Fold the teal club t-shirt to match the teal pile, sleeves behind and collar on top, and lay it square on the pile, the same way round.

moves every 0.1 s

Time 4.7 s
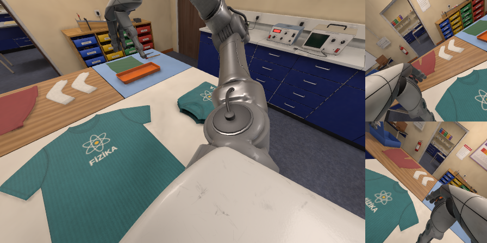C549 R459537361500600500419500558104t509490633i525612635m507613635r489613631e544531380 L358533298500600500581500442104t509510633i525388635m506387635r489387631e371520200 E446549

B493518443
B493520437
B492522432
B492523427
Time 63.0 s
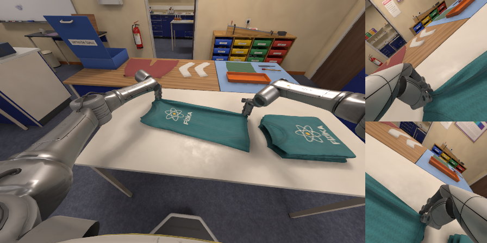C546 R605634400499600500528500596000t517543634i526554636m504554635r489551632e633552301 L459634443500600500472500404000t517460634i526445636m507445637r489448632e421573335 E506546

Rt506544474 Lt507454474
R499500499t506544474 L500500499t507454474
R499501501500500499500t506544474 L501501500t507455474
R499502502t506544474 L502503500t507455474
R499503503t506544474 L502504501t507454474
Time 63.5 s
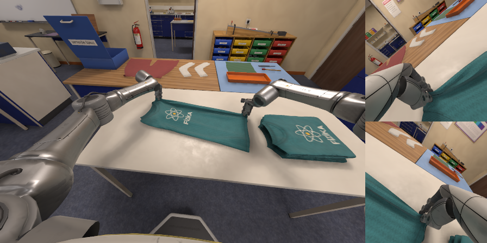C546 R605635401500600500528500596000t517543634i526554636m504554635r489551632e632553301 L460635444500600500472500404000t517460634i526445636m507445637r489448632e422574336 E506546

R499504503t506544474 L502504501t507454474
R499504503501500500500t506544474 L502504502t507454474
R499504503t506544474 L502504501t507455474
R499503502t506544474 L502503500t507455474
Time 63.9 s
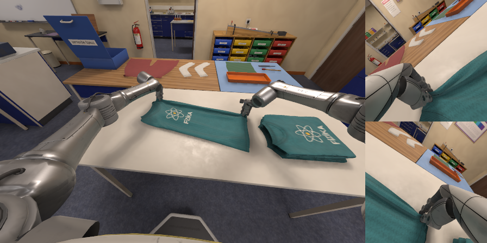C546 R605637402500600500528500596000t517543634i526554636m504554635r489551632e631555303 L461637445500600500472500404000t517460634i526445636m507445637r489448632e427574337 E506546

R499502501t506544474 L500502500t507454474
Rt506544474 L500500499t507454474
Rt506544474 Lt507454474
R499499499t506544474 Lt507455474
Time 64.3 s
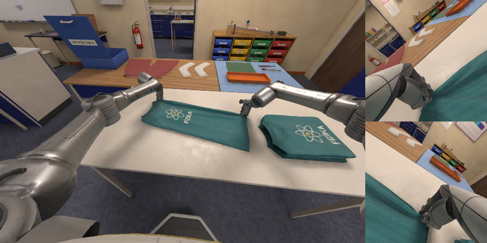C546 R605638403500600500528500596000t517543634i526554636m504554635r489551632e630555303 L461638446500600500472500404000t517460634i526445636m507445637r489448632e428575337 E506546

Rt506544474 Lt507455474
Rt506544474 Lt507454474
Rt506544474 Lt507454474
Rt506544474 L500499496t507454474
Rt506544474 Lt507455474
Rt506544474 L499499497499500500500t507455474
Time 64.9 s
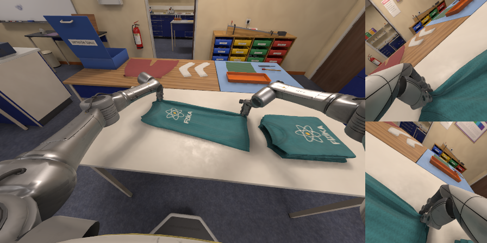C546 R605638403500600500528500596000t517543634i526554636m504554635r489551632e630555303 L461638445500600500472500404000t517460634i526445636m507445637r489448632e428575337 E506546

Rt506544474 Lt507454474
Rt506544474 Lt507454474
Rt506544474 Lt507454474
Rt505539478i493477488m502488493r500503500 Lt505459478i493524488m498514491r500498500
Rt501518491i497497498m502501498r500511501 Lt502480491i497506496m499500496r499488501
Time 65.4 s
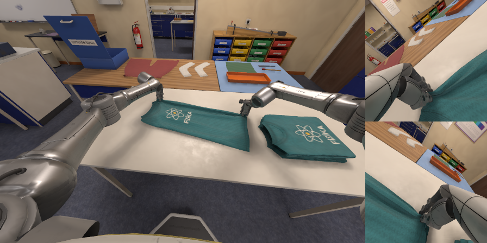C546 R605638403500600500528500596000t517543634i526555636m504554636r489551632e630555303 L461638445500600499472499404000t517460634i526445636m508445637r489448632e428574337 E506546

Rt498491499i499515500m502514500r500526502 Lt498507499i499485500m499487498r500477500
Rt497480500i500520500m501519500r500527501 Lt497517500i500479500m498480499r500477500
Rt496476501i499521498m501518499r500517499 Lt496521501i499477499m498481499r500485499
Rt497485501i499513499m501513500r500505498 Lt498514501i500487499m499488500
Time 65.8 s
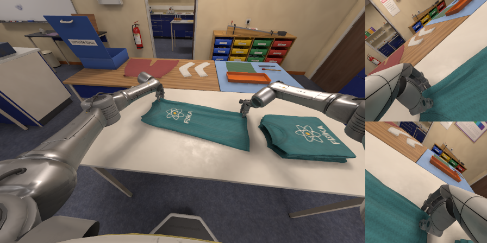C546 R605638403500600500528500596031t515527634i525575636m506573635r489579633e630555303 L461638445500600499472499404032t515473634i525425636m507425635r489423632e428574337 E506546

Rt499496500i500504499m500506500 Lt499504500i500497499m500496500
Rm500501500
Lt500499500
Rm500499500 Lt500499500m500501500
Rt500504500r500497500
